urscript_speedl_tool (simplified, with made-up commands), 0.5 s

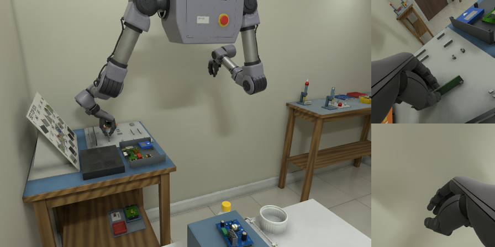R 175 274 1671, 0 93 37, -47 -33 82, 14, tips 15 32 124, 22 62 125, 5 62 126, -11 41 66, -27 38 59. L -414 540 1315, -3 100 -1, -92 -3 -39, 3, tips 15 -37 124, 21 -54 125, 5 -55 125, -11 -40 64, -27 -38 58. Base. Camera 566, 0 34 94, 100 -1 0

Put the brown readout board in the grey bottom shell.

right: speedl(in_tool([0.000, 0.000, 0.000, 0.00, 0.00, 0.00]), a=5)
right: rq_move(216)
right: set_thumb([0.000, 0.000, 0.000])
right: set_index([0.000, 0.000, 0.000])
right: set_middle([0.000, 0.000, 0.000])
right: set_ring([0.000, 0.000, 0.000])
right: set_little([0.000, 0.000, 0.000])
left: speedl(in_tool([0.000, 0.000, -0.016, 0.00, 0.00, 0.00]), a=5)
left: rq_move(255)
left: set_thumb([0.000, -0.002, -0.001])
left: set_index([0.000, 0.002, -0.002])
left: set_middle([0.000, 0.005, -0.001])
left: set_ring([0.000, 0.000, -0.009])
left: set_little([0.000, 0.000, -0.006])
set_base([0.000, 0.000, 0.000])
